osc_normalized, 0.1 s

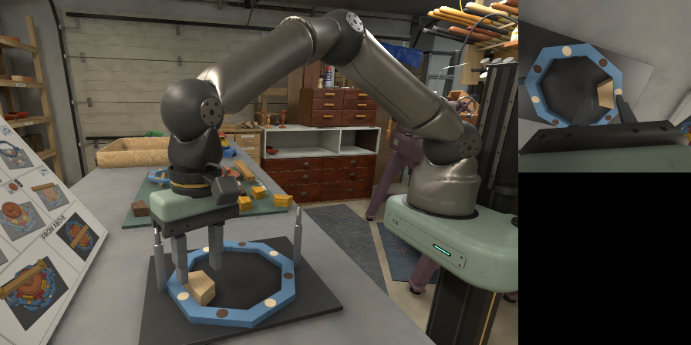R 643 160 53, 1 0 -100, 90 43 1, 42. Base. Camera 646 517 293, -24 -93 -27, -97 24 1

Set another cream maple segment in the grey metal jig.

[-0.008, -0.132, 0.039, -0.001, -0.001, -0.024, 0.24, 0.000, 0.000, 0.000]
